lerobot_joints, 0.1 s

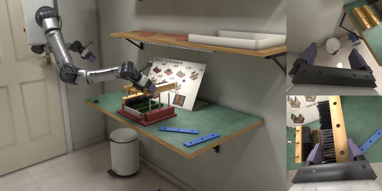R joints 7 36 34 75 63 -71 125, 477 -641 196, 72 19 -67, 26 -97 0, 69. L joints -16 49 -13 130 -157 47 23, 397 287 205, 72 -26 -64, -35 -94 0, 92. Torso joints 527. Base. Camera -114 -1994 638, 36 88 -31, 92 -39 -3
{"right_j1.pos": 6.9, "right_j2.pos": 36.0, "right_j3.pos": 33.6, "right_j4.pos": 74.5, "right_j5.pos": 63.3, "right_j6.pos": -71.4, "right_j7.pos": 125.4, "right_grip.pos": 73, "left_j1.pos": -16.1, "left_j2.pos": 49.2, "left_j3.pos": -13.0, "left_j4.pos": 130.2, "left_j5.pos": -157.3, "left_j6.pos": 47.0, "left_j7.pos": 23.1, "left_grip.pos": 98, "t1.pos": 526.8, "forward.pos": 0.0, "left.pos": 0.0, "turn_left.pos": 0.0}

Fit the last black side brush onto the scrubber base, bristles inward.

{"right_j1.pos": 7.0, "right_j2.pos": 35.3, "right_j3.pos": 33.6, "right_j4.pos": 73.1, "right_j5.pos": 63.5, "right_j6.pos": -70.4, "right_j7.pos": 123.8, "right_grip.pos": 60, "left_j1.pos": -16.0, "left_j2.pos": 49.1, "left_j3.pos": -13.0, "left_j4.pos": 130.1, "left_j5.pos": -157.3, "left_j6.pos": 47.1, "left_j7.pos": 23.1, "left_grip.pos": 98, "t1.pos": 526.9, "forward.pos": 0.0, "left.pos": -0.1, "turn_left.pos": 0.0}
